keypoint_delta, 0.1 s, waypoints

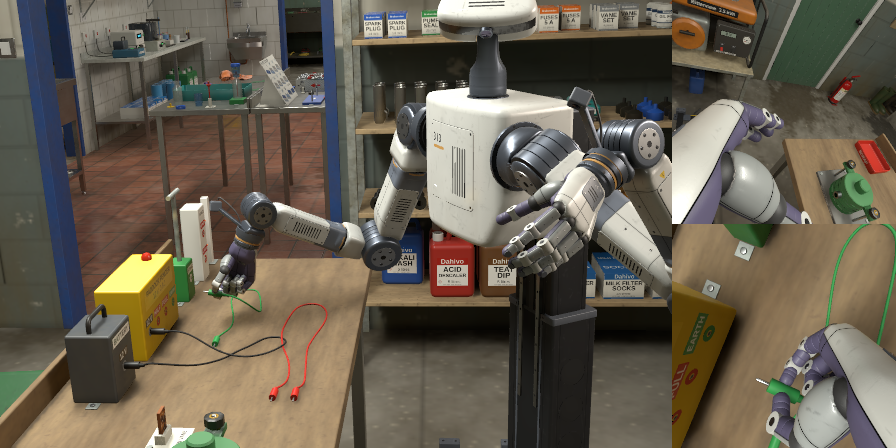R -306 709 1819, -48 62 -62, -2 70 71, 2, tips 18 34 106, 19 57 109, 7 46 62, -10 44 56, -22 42 50. L 217 356 1099, -84 52 13, 8 -11 99, 96, tips 15 12 123, 21 -106 124, 4 -106 125, -13 -107 122, -28 -104 102. Base. Camera 782, -1 29 96, 100 4 0

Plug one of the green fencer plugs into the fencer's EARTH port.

R502515506481490508483486500t501514492i502485490m500500500r500500500l500500500 L500500500 B500500500
